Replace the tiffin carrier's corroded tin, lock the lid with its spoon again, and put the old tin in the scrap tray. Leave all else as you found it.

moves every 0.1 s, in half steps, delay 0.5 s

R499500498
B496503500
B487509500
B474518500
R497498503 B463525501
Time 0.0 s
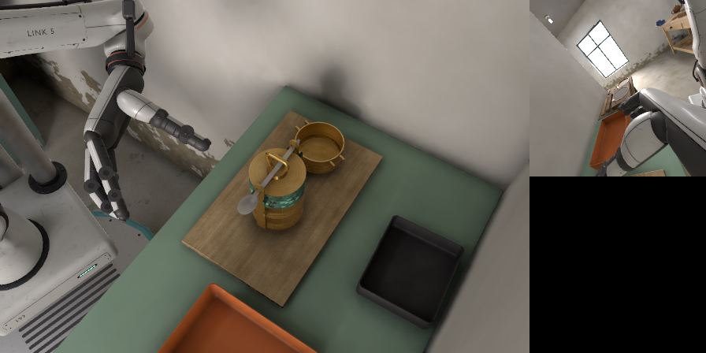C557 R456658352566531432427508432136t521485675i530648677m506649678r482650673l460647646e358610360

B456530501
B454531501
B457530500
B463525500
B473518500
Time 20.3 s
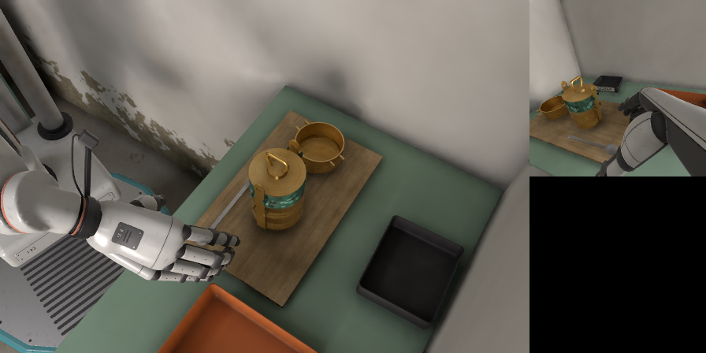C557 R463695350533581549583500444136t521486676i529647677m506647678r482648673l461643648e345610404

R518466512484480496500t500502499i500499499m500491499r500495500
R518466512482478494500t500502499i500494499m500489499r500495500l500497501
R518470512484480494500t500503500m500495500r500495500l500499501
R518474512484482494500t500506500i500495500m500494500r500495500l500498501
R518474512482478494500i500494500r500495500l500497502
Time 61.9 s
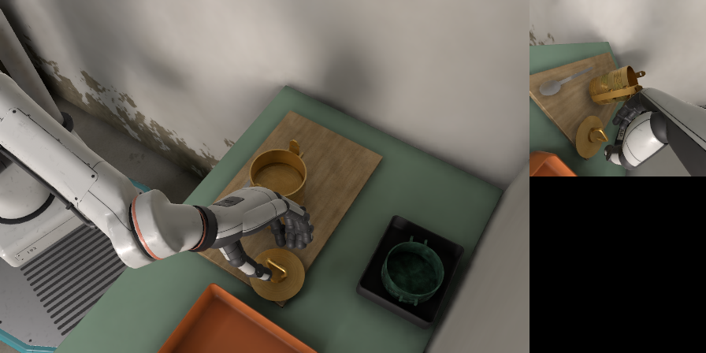C557 R499697335544586476549499587046t521531677i529599678m506599678r482599673l461602655e377616379

Ri500501500
hold
hold
R499508498500498500500t500502500i500498500m500498500r500497500l500497500
R501516498499494498500t500505499i500499500m501499500r500495500l500495500
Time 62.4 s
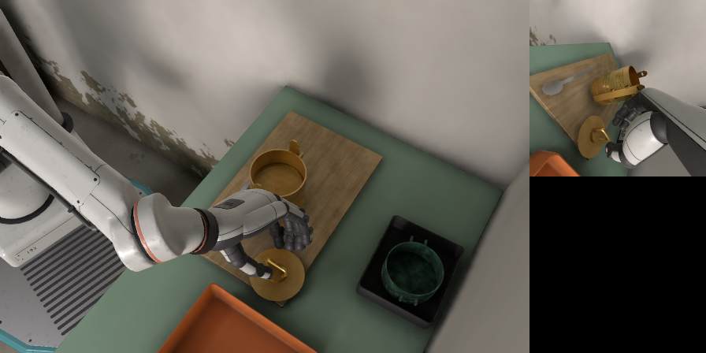C557 R499698335544587476548500588041t521535677i530597678m505598678r482599673l461602655e378616378

R501522496499492498500t500503500i500499500m500498500r500498500l500498500
R499518496500492500500t500505500i500496500m500495500r500495500l500495500
R501518498500494500500
R501520498500494500500t500504500i500496500m500495500r500495500l500495500
R501518498498494501500t500504500i500496500m500495500r500496500l501496500
R499516498498494501500t500504500i500496500
R498512501t500499500i500499500m500499500l500498500
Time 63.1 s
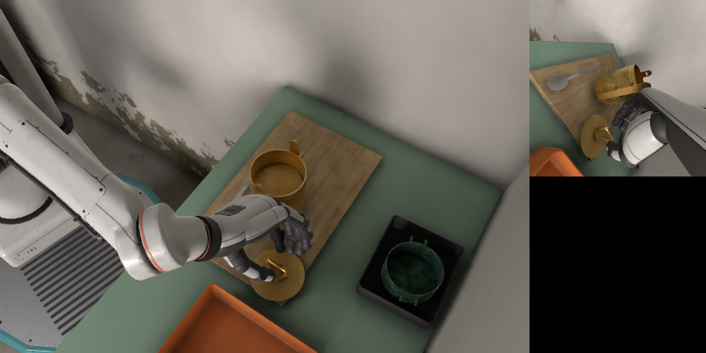C557 R500701334545586478545500589037t521538676i530597678m506597678r482595673l461598655e380617377

R498506499499498498500t500504499i500498500m500499500
Rt500501500
R498498501t500503500
Rt500506498i500497499m500498499
Rt500503500i500496500m500495500r500495500l500495500
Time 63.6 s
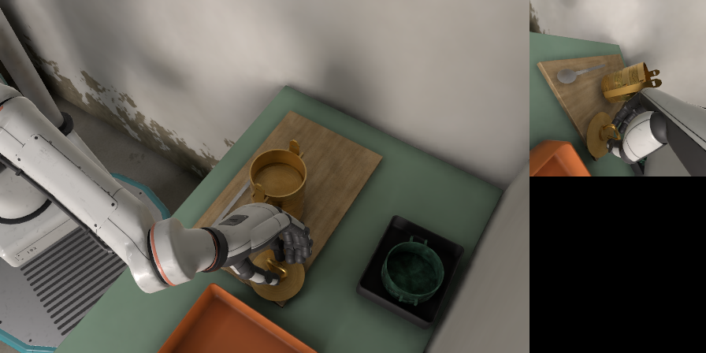C557 R501707334546587480539500592024t522544677i530590678m505589678r482589673l461592655e383619374

Rt499503500
Ri500497500m500496500r500495500l500495500
Rt500502501i500496500m500495500r500495500l501495500
Rt500503500i500496500m500495500r500495500l500495500
Rt500504500i500496500m500495500r500495500l500495500
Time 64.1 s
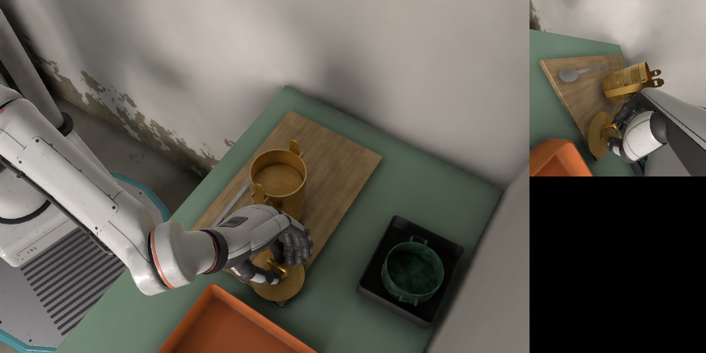C557 R501708334547586480539500592017t522549676i530587677m505587678r482589673l461591655e384619374

Rt500505500i500496500m500495500r500495500l500495500
Ri500496500m500495500r500495500l500495500
Rt500504500i500496500m500499500
Rt500505500i500495500
Rt500502499i500499500m500498499r500496500l501497500
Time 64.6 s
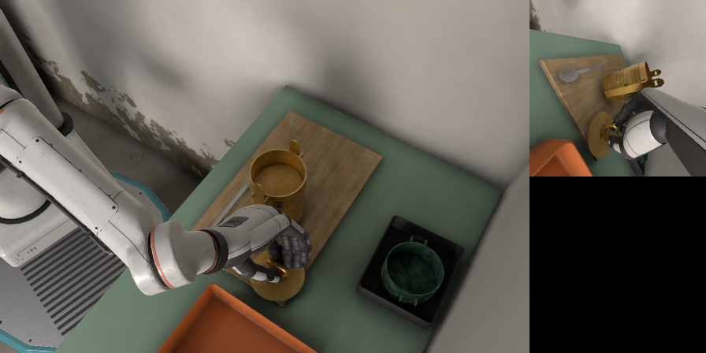C557 R501708334547586480539500592009t521551677i530582678m505580678r482581673l461583655e384619374

Rt500505498i500499499m500496499
Rt500504498
Rt500505498i500499499m501496499r500498500l500498500
hold
Ri500498500
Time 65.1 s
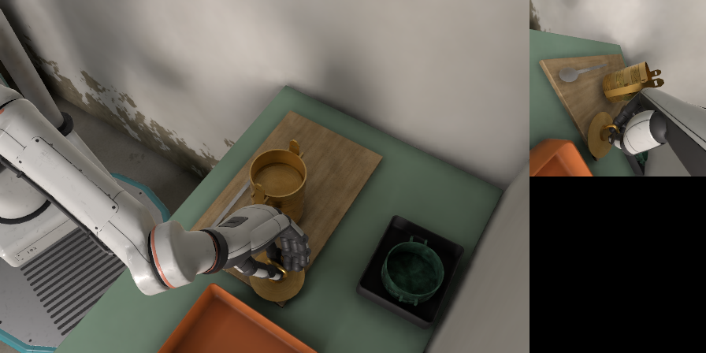C557 R501708334547586480539500592000t521557677i530575678m505577678r482574673l460577655e384619374

Rt500506499
R496496501t500507498i499497499
Rt500508498
Ri500496498m500496498
hold
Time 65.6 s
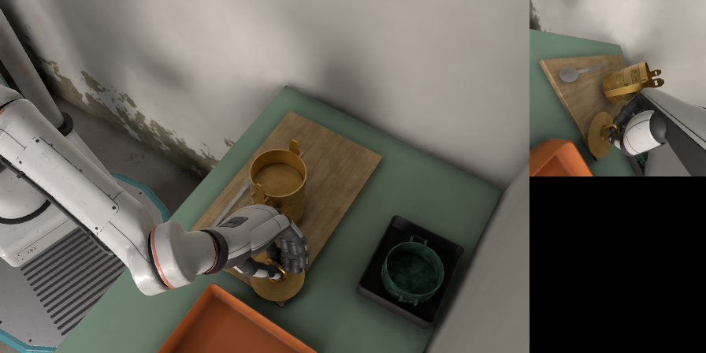C557 R501708334547586480539500592000t522558676i530575677m506574678r482570673l461573655e384619374

Rt500508497i500496499
R497494503
R497480503t500509497
R497460503
R496434507i500495498
R495414512t500511497m500495498
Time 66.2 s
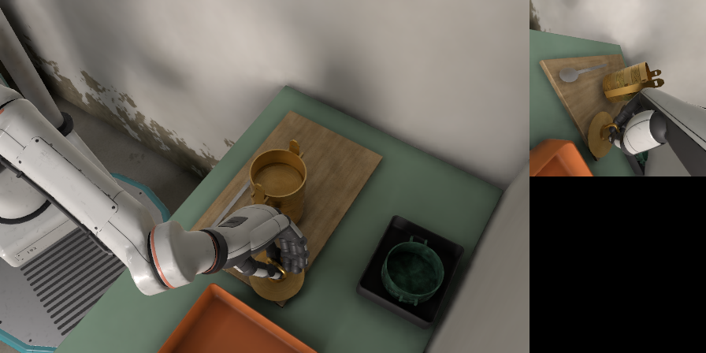C557 R501708334547586480539500592000t522558676i530575677m506574678r482570673l461573655e384619374

R495400514
R496396516
R495396520
R494400524i499494498
R493414529
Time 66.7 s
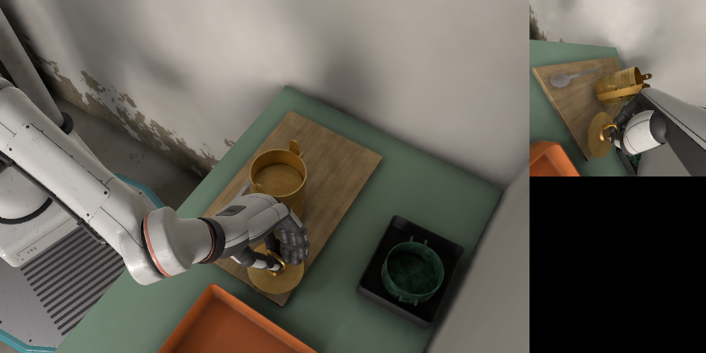C557 R500698335547586480539500592000t522558676i530575677m506574678r482570673l461573655e381618375

R493428529
R492436531
R491440536
R489440546502500499500
R487444553
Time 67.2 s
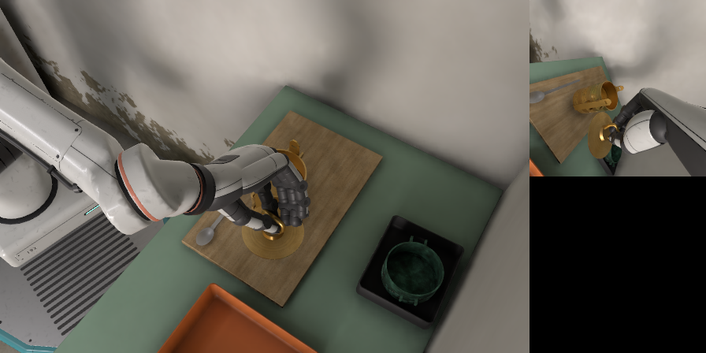C557 R500673339547586480539501592000t522559676i530575677m505574678r482570673l461573655e377615380

R487452553
R488466555
R488484557
R487496559
R486514557
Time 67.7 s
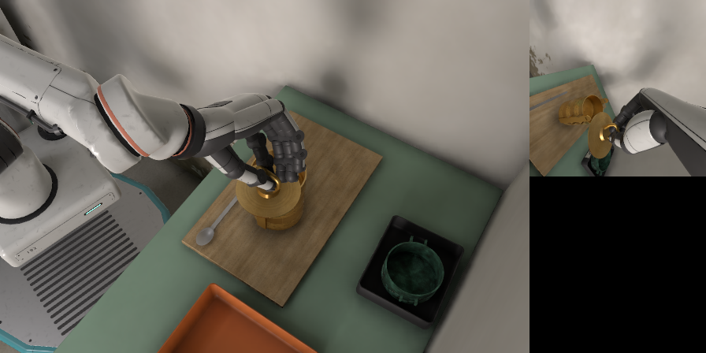C557 R498656349546586480539500592000t522559676i530575678m505574678r482570673l461573655e373614384

R487532553
R490546540
R491550527
R494540516502500499500
R496524509
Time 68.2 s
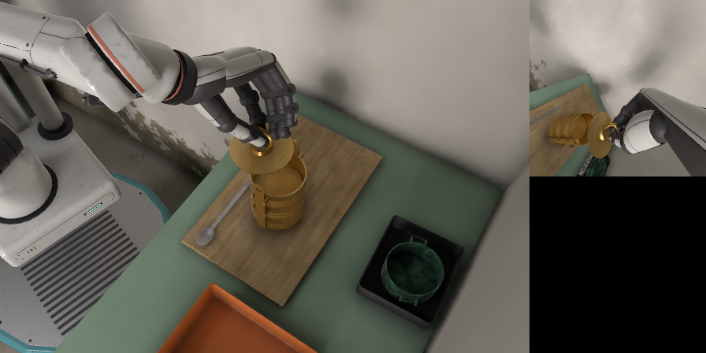C557 R495650366546586480539500592000t522559676i530575678m505574678r482570673l461573655e366611390

R495510505500500500500
R496504501
hold
Rt499510496m501494497
hold
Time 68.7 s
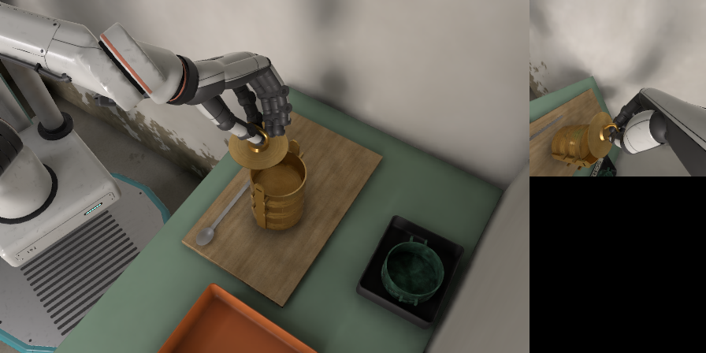C557 R494662375546586480539500592000t522559676i530575678m505574678r482570673l461573655e360610394

hold
hold
hold
hold
hold
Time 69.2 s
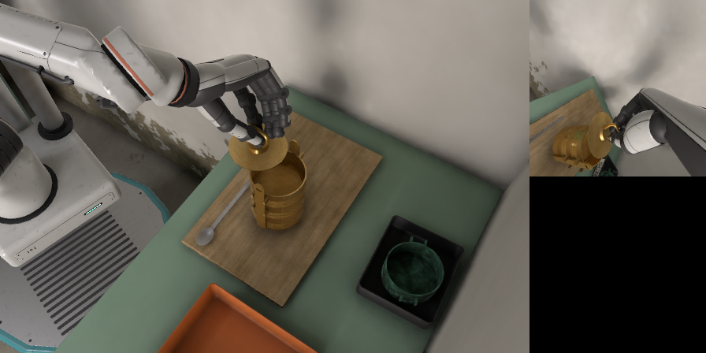C557 R494663376546586480539500592000t522559676i530575678m506574678r482570673l461573655e359610394

R496498499
hold
hold
hold
R499500498500494500500
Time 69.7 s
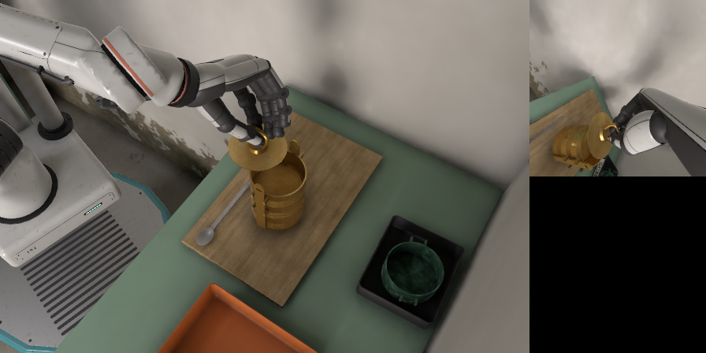C557 R494663376546586480539500592000t522558676i530575677m506574678r482570673l461573655e359610394

R501502498500488500500
R505506495500484500500
R508508492500484500500
R515514488
R519516485
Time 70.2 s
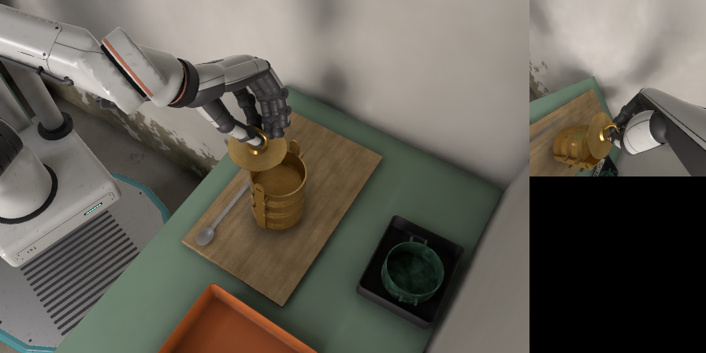C557 R494664376546586480539500592000t522558676i530575677m506574678r482570673l461573655e359610394

R521518484
R521518484
R517520485
R511520489
R505518495
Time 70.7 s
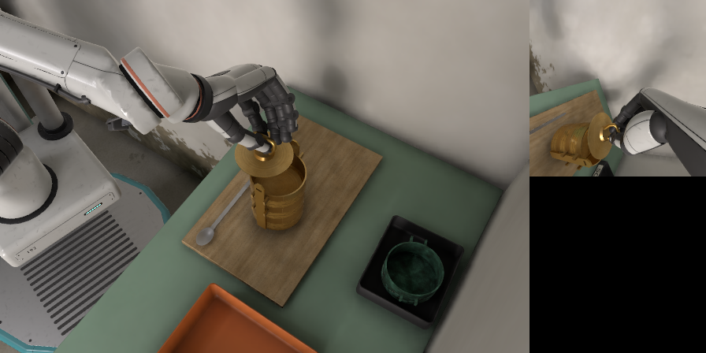C557 R497667374548586486528500596000t522558676i530575677m506574678r482570673l461573655e366611391

R498516499
R496510501
R496504501
hold
R498500501
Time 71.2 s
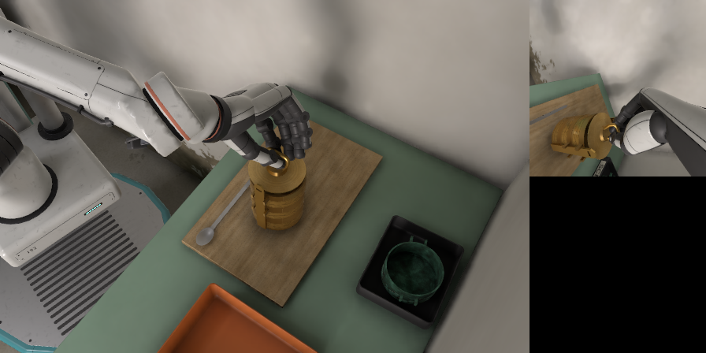C557 R502673370548587486528500596000t522558676i530575677m506574678r482570673l461573655e372613388

Rm500496498
hold
R498500499t500508498i500496499m500497499
Rt500503500i500499500m500499500
Rt500499500i500501500m500501500r500501500l500501500
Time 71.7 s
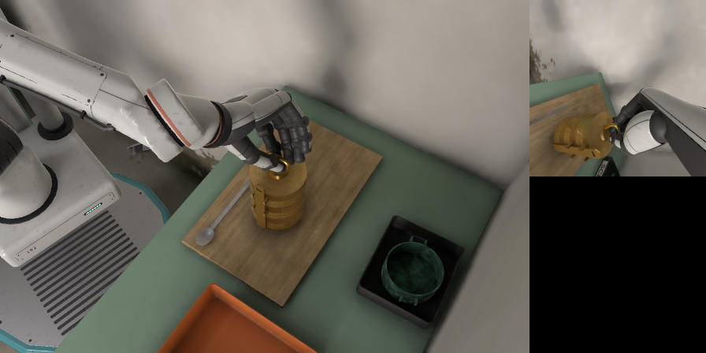C557 R502676370548586486528500596000t521558676i530574677m506573678r482570673l461573655e372613388

Rt500498500m500501500r500502500l500502500
Rt500498499i500502499m500502499r500503500l500503500
R498498501t500497500i500503500m500503500r500503500l500503500
Rt500493500i500506500m500508500r500507500l500507500
Rt500488501i500512501m500513501r500512500l500512500
Rt500488500i500512500m500514500r500518501l500516500
Rr500514500l499513500
Rt500496500i500504500l500508500
hold
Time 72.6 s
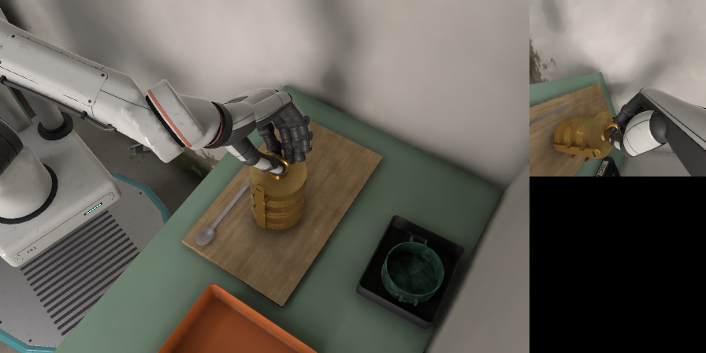C557 R502676370548586486528500596000t521555676i530578677m506576678r482573673l461576655e372613388

R498496499
R496486499
R494474500
R492460502
R492456502
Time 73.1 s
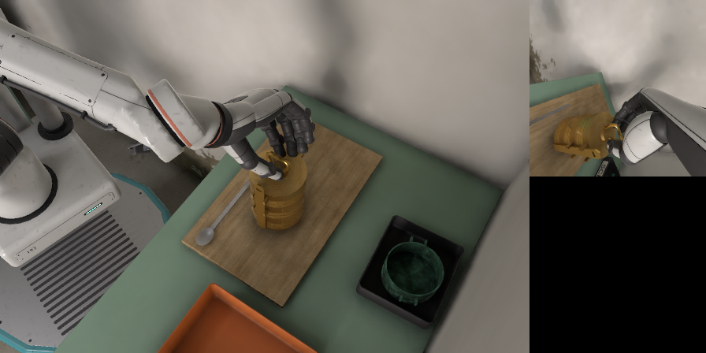C557 R502676370548586486528500596027t521543676i530590677m506591678r482592673l460594655e372613388

R494460502
R494472500
R496484499
hold
hold
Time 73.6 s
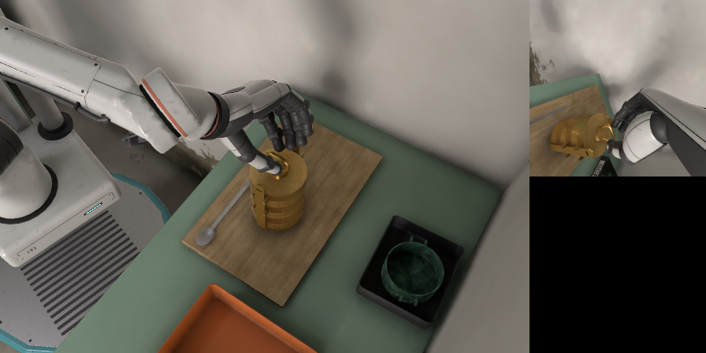C557 R502670370548586486528500596028t521542677i530591678m506591678r482592673l461595655e372613389

hold
Ri500501501
Rt500494502i500509503m500495497r500498499
Rt499477503i497526504m501479480r501483489l502493498
Rt500460502i494540501m502471455r503468465l508470482
Rt501456498i493546496m502480443r504466436l510461458
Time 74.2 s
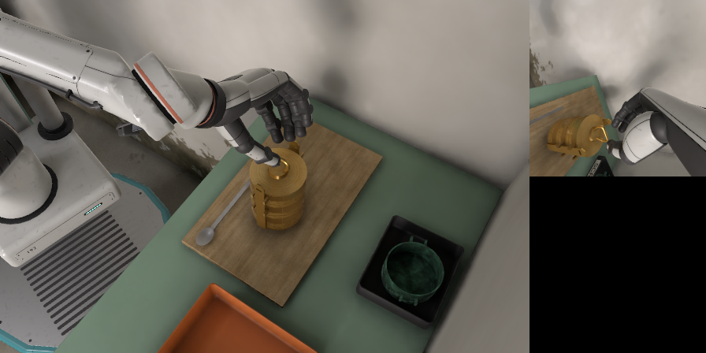C557 R501665370548586485528500596028t521542677i530591678m506591678r482592673l461595655e371612389

Rt501468496i494532494m502492451r503484438l507471444
Rt500480496m501500475r501496464l501492453
Rm501500489r500502486l500499475
Rt500495499r500501495l501500492
Rr500502495l501500497
Rr500501498l500500497
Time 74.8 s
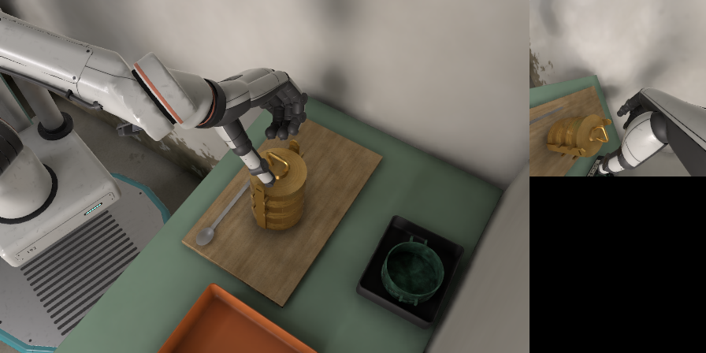C557 R501665370548586486528500596071t521505679i525633680m508562633r485559635l468565636e371612389

R496496499t500502501i500502500l500501496
R493482498504504501500t500503501i500499500m500500499r500500499l500500497
R488468495507510502500t500507502i500493502m500500496r500500496l501500496
R483468492511514503500t500504501i500499501m500499500r499500500l500500499
R481476491514518505500i500498500m500500501r500500501
R479488489514520507500i500501500
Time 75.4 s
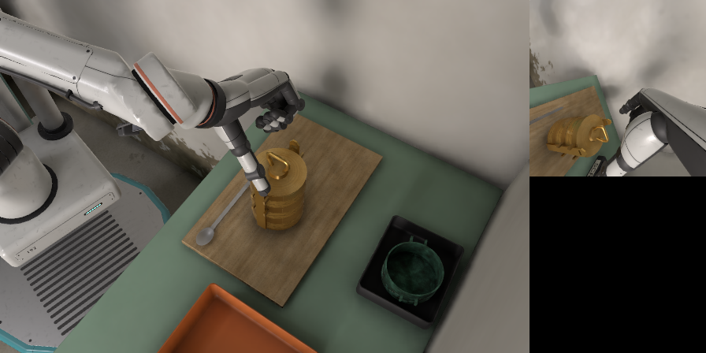C557 R501665370548586486528500596097t521484675i521644678m509562606r486557594l470555588e371612389

R476494488517522508500t500503501i500497501m500500499r500500499l500500499
R479498489516520506500t500502500i500504499m500500501r500500501l500500501
R479500489514520505500t500504500i500500499m500500501
R478504487514522507500t500506499r500500501
R476506488517522508500i500496499l501500500
